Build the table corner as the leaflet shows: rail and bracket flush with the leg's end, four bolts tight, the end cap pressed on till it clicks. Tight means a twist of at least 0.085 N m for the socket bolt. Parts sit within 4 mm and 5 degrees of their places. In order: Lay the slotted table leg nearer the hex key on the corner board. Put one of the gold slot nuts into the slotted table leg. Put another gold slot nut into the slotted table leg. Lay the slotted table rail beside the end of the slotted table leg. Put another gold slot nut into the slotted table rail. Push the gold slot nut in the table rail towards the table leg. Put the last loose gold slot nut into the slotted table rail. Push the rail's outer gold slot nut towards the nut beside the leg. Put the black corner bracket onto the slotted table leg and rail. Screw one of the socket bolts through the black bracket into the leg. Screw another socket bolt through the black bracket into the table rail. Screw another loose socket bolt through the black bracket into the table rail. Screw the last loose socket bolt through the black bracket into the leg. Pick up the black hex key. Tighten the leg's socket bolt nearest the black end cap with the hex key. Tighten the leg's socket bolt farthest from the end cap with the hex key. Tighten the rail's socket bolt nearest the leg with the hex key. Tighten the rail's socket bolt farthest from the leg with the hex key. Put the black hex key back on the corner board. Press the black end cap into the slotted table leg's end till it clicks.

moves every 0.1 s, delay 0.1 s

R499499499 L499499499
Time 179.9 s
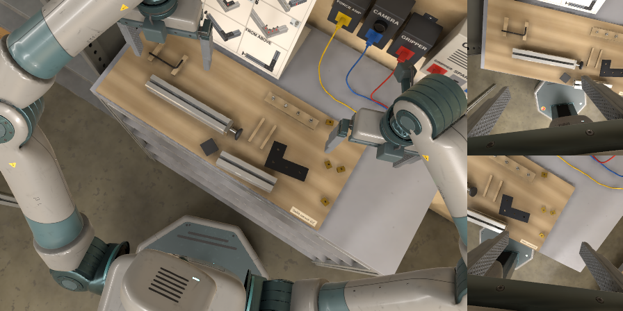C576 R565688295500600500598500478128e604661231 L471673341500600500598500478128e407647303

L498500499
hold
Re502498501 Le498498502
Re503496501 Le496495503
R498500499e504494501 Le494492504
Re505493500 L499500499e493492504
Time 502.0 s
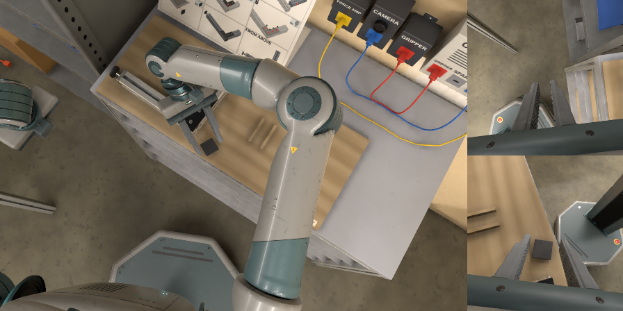C576 R485743314530581450414500448052e533658306 L389719319478597514554500584019e320653303

R501503499
R501500499501500501500
hold
hold
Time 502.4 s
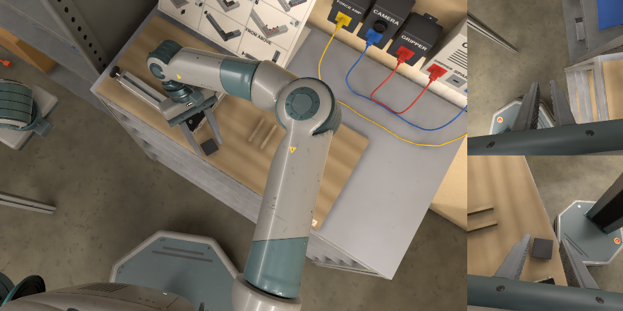C576 R485744314529582450414500449052e534659306 L389719319478597514554500584019e320653303

hold
hold
R501499499
R502499499 L502499499
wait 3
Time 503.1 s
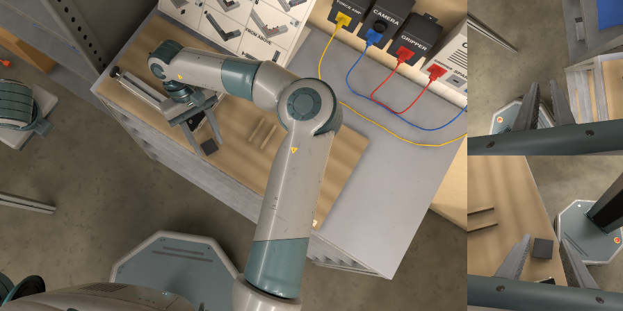C576 R486744314529582450414500449052e534659306 L390719319478597514554500584019e320653304

hold
R501504498
R501509498
R502513498
R502513498
R501509498
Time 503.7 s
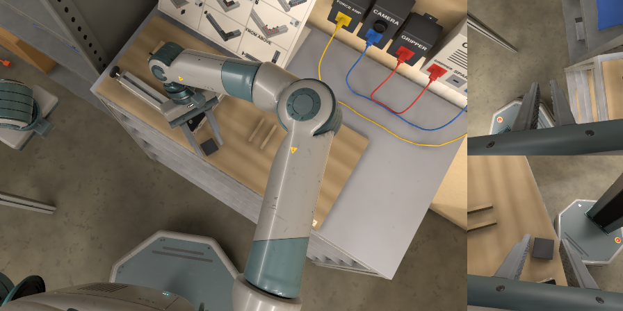C576 R486747314529582450414500449052e534661306 L390719319478597514554500584019e320653304

hold
L501498498
R501499499500499500460
R501499499500499500460
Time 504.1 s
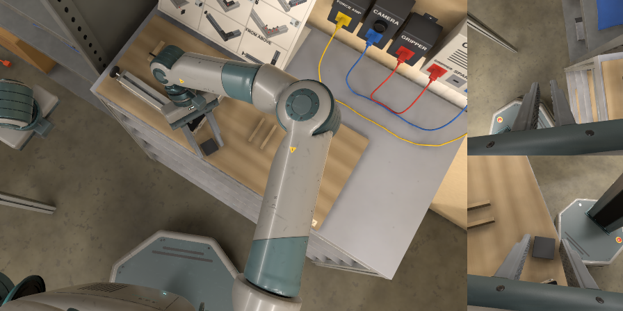C576 R486749314529582450414500449052e534662306 L390719319478597514554500584019e320653304

R501499499500500500460
R501499499501500500490
R501499499501500500490
R501499499500500500490
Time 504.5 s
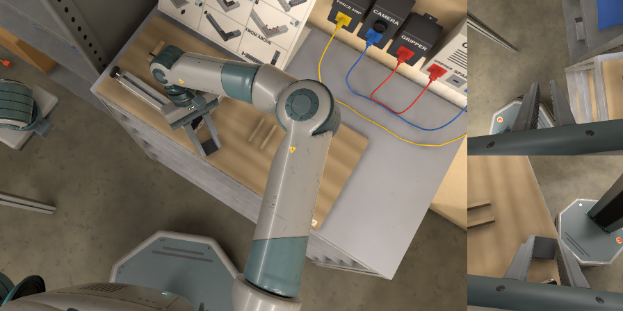C576 R486748314530582451414500448037e534662306 L390719319478597514554500584019e320653304

L501499499
hold
hold
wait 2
R500494499502500501500
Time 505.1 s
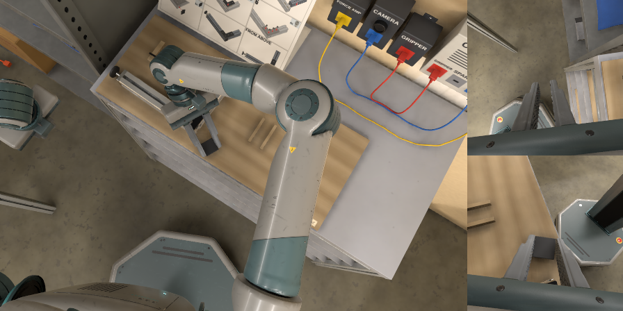C576 R486749314530582450414500448037e534662307 L390719319478597514554500584019e320653304

R500490500504499502500
R500490501509497506500
R499494503515495510500 L502499499
R499497505522493515500 L507500502500500499500
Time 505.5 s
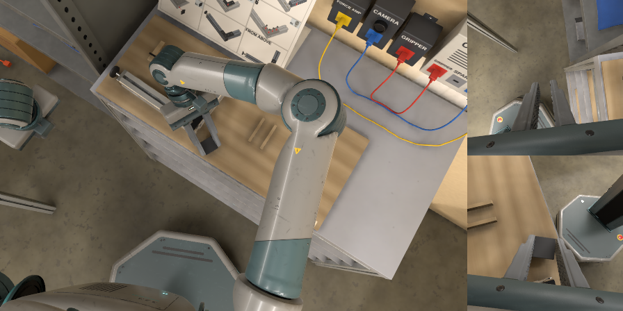C576 R486746314527587459416500446037e538658304 L390719319478597514554500584019e320653304

R498498507527492520500e550481476 L515502508499500498537
R498499507530491523500 L530505517498501497500
R497499508530490525500 L545507526497501495500
R497499508529490526500 L557510534496502494500e542505531
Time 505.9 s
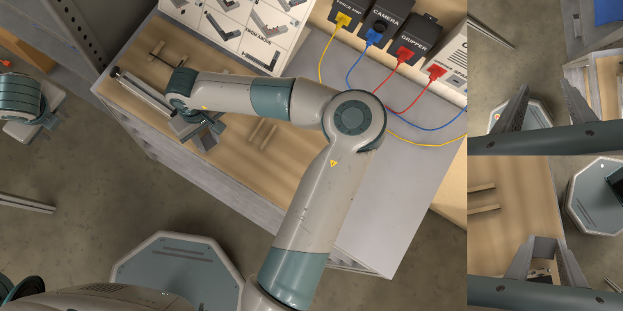C576 R485746317507600493422501437037e557652295 L398720323481598512555500584056e327654309

R496499508528490527500 L564512539495502492500
R496499507528490528500 L567513541495502492500
R496499507528490528500 L568513541496502492500
R496499507527490529500 L567512541496501492500
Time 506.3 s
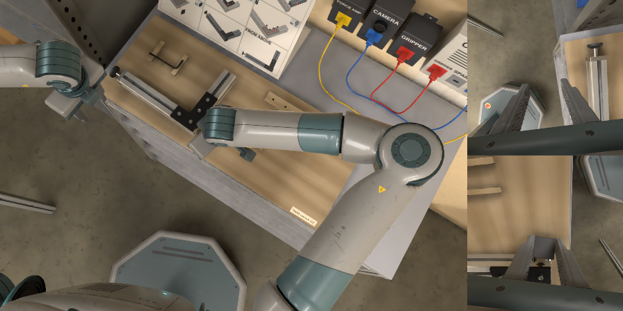C576 R483746320475594525430500429037e579661281 L420725337490599505557501582056e343657319

R496498507525490530500 L565513540496501491500
R497499507523491529500e549555442 L555517534497501492500e532513514
R498499507521492526500 L544523527498502494500e537518514
R498501505516494520500 L527524517499501496500
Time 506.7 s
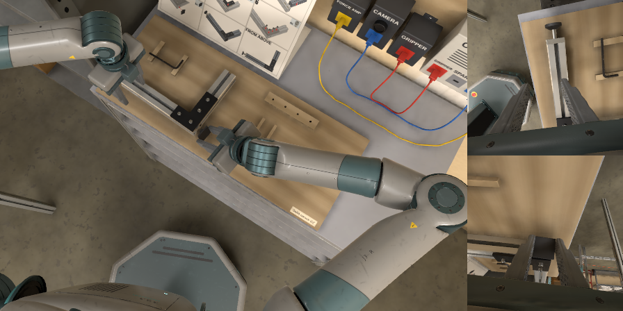C576 R482746323444570544438499421037e596679262 L440730349498600500558501582056e359662326

R498503503511496514500 L514523509
R495506504 L504514503
R492506505 L500507500
R493504504501500501500
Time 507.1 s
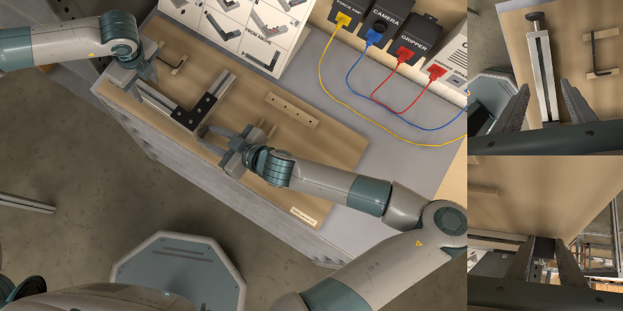C576 R482747324434558548441500419037e600686255 L444737352500600499558501581056e363666327

hold
hold
hold
hold
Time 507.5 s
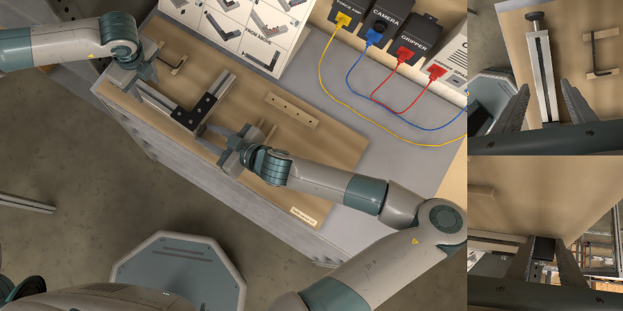C576 R480748325434558548441500419037e599688256 L444737351500600500558500581056e362666327

hold
R498499500 L498499500
L497499500
hold
R498499499
hold
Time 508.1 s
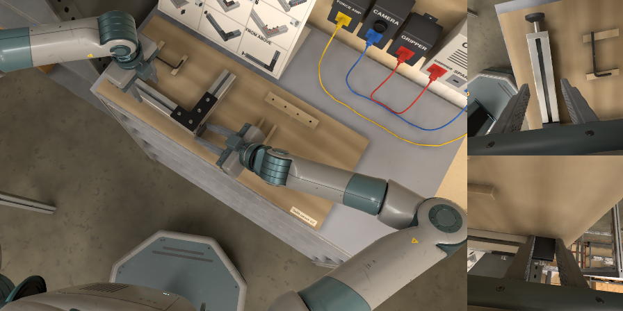C576 R480748325434558548441500419037e599688256 L443737352500600500558500581056e362666327

hold
hold
L499504499
L499510498
L499519498
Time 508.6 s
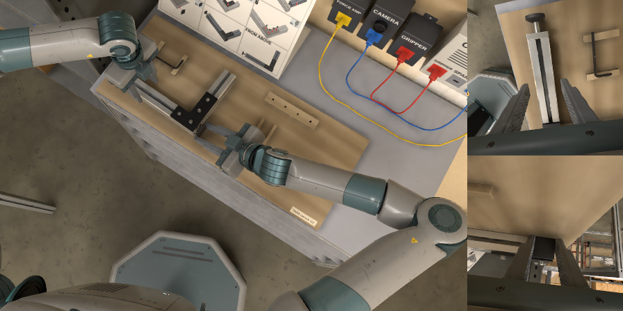C576 R480748325434558548441500419037e598689256 L443738352500600500558500581056e362667327

L499524499
L499524499
L499519499
L499511499
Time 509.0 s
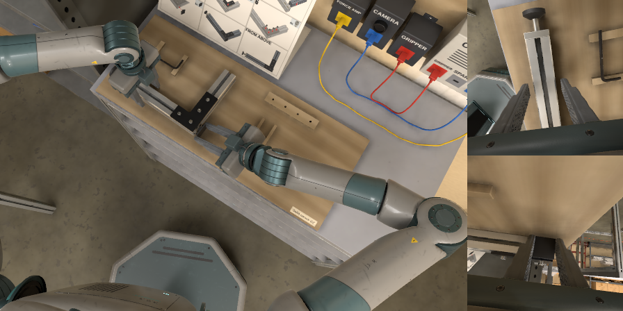C576 R480748325434558548441500419037e598689256 L443746352500600500558500581056e362672327

hold
L500500499
L500499499500500500460
L500499499500500500460
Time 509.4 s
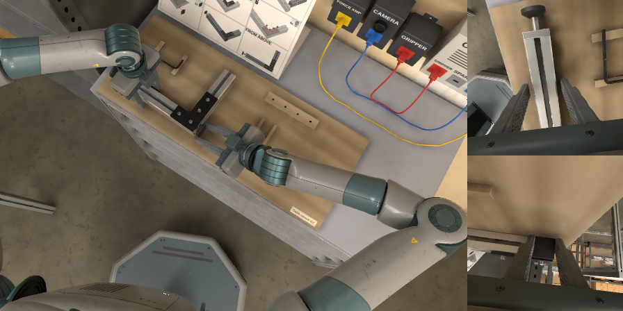C576 R480748325434558548441500419037e598689256 L443747352500600500558500581056e362673327

L499499499500500500460
L499499499500500500490
L499499499500500500490
L499500499500500500490
L499501499
L499502499
L499503499
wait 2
R498501500
R497501501500499500500
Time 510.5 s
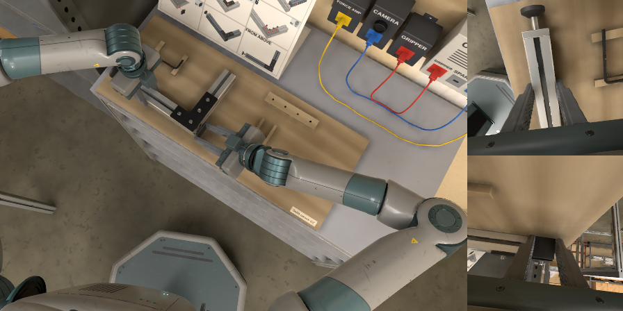C576 R480748325434558548441500419037e598689257 L443747352500600500558500581038e362673327

R496501501
R496501502
R496500502
R495500503
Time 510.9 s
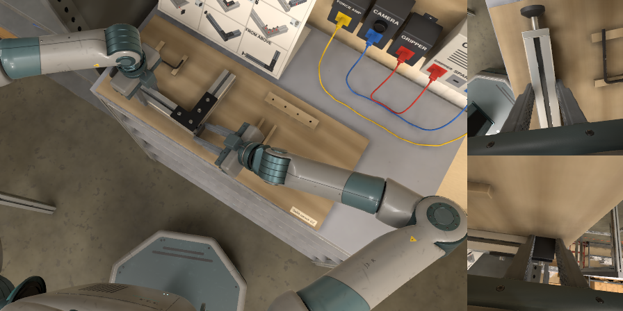C576 R479748326433558547442500418037e598689258 L443747352500600500558500581038e362673327

R495499502
R495499502
R495499502
R495499502
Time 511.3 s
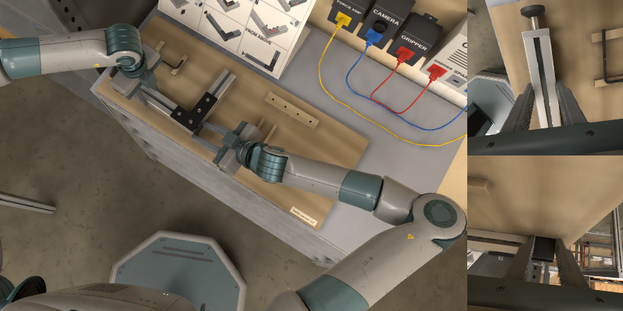C576 R478748327433558547442500419037e597689259 L443747352500600500558500581038e362673327

R494498503
R493498503500500500500
hold
hold
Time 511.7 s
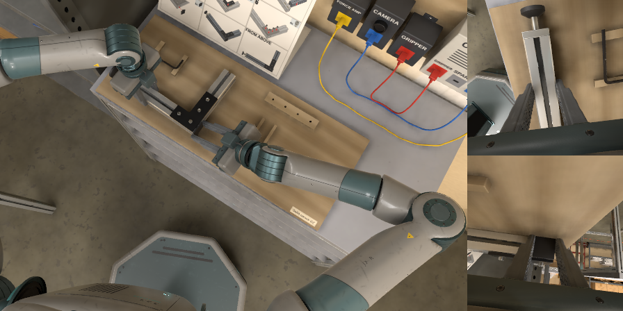C576 R477748327434558547442500419037e596689260 L443747352500600500558500581038e362673327

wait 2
R497498501
R498498500
R499498499
R500498498
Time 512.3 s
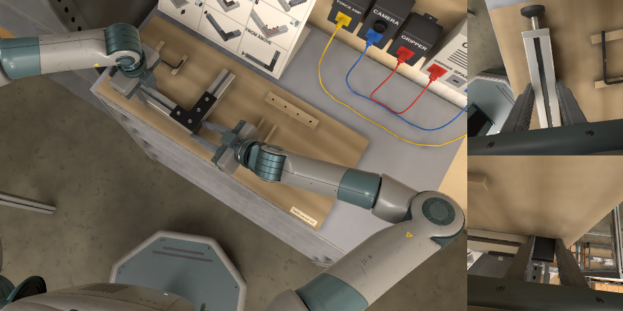C576 R477748327434558547442500419037e596689260 L443747352500600500558500581038e362673327

hold
hold
L499499499500500500500
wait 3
R500498498500500500517 L500499499500500500518
hold
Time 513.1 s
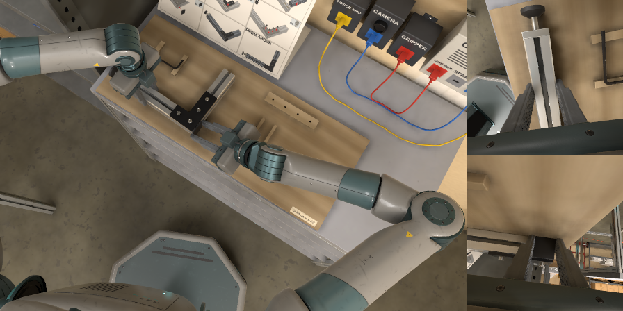C576 R477748327434558547442500419043e596690260 L443747352500600500558500581050e362673327

hold
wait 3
L499499499
R502497497 L500496498
R506493494 L500493498
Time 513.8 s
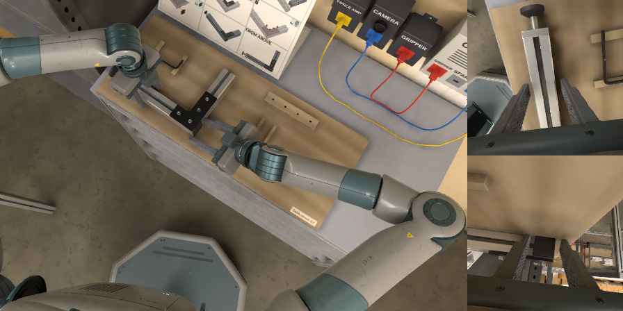C576 R478748327434558547442500419054e597689259 L443747352500600500558500581056e362673327

R513486489499500498500 L501482498
R520478485498500496500 L500472498
R524469482495500492500 L500462498
R525464481492500489500e507441489 L499457498
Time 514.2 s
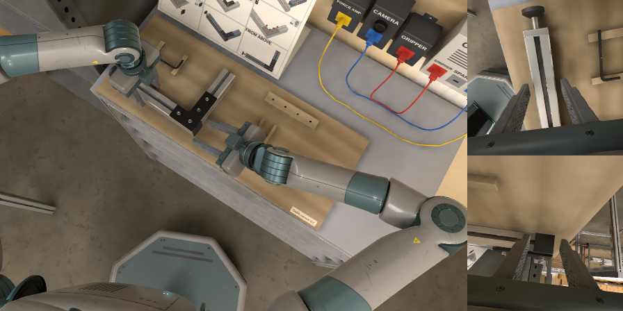C576 R483743324435560547442500419054e600681254 L443741352500600500558500581056e362668327

R525459481490500485500 L499453499
R526457480488500483500 L499453500
R526458480488499482500 L499460500
R524460480488499483500 L499470499
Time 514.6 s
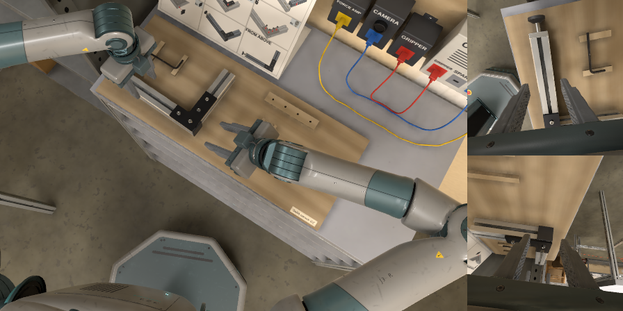C576 R492730317447575539441501419054e601661251 L443726352500600500558500581056e362660326

R519467484490499487500 L499483499
R513476488492500490500
R507486493e493482502 L499497499
Re495488502
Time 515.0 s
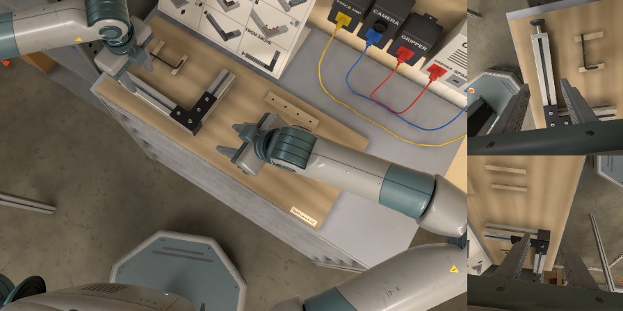C576 R498720313457585531442500419054e600652249 L444720351500600500558500581056e363658326

hold
hold
hold
hold
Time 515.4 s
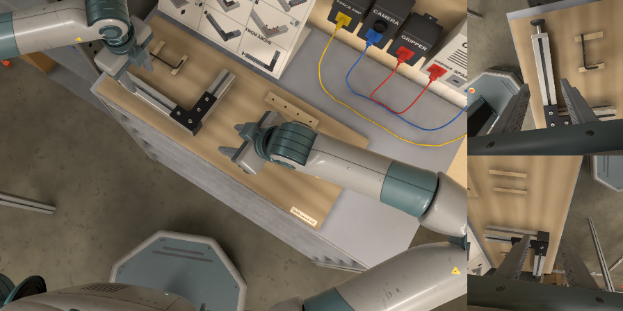C576 R499719312459587529442500419054e599649249 L444720351500600500558500581056e363658326

hold
hold
hold
hold
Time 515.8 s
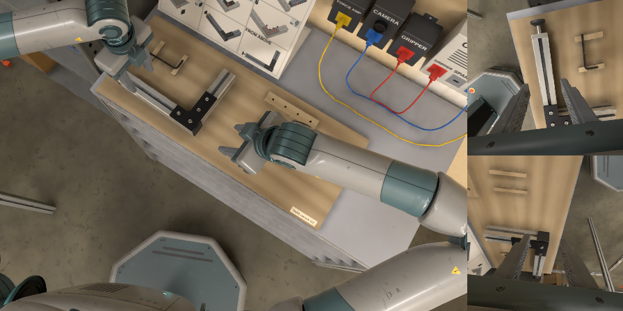C576 R499719312459587529442500419054e599649249 L443720351500600500558500581056e363658326

hold
hold
hold
hold
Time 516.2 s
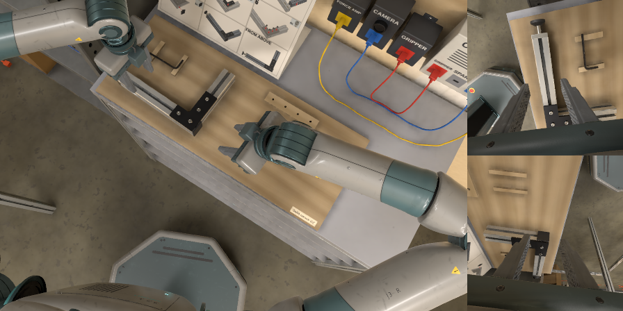C576 R499719312459587529442500419054e599649249 L443720351500600500558500581056e363658326

done
